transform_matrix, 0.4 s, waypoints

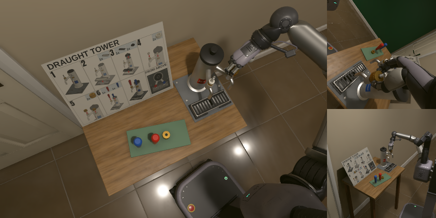R 482 -189 1034, 0 0 -100, 8 100 0, 26, tips 12 19 104, 20 57 105, 5 58 106, -9 36 47. Base. Camera 371 255 1668, 21 -24 -95, -60 -80 7
matrix: -0.997 0.077 -0.002 0.482 0.077 0.997 0.002 -0.189 0.002 0.002 -1.000 1.034; gripper: 0.026; thumb: 0.012 0.019 0.104; index: 0.020 0.057 0.105; middle: 0.005 0.058 0.106; ring: -0.009 0.036 0.047
base: 0.000 0.000 0.000

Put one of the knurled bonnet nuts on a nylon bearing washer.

matrix: -0.997 0.077 -0.003 0.482 0.077 0.997 0.002 -0.189 0.003 0.002 -1.000 1.029; gripper: 0.011; thumb: 0.013 0.030 0.102; index: 0.020 0.052 0.104; middle: 0.005 0.052 0.104
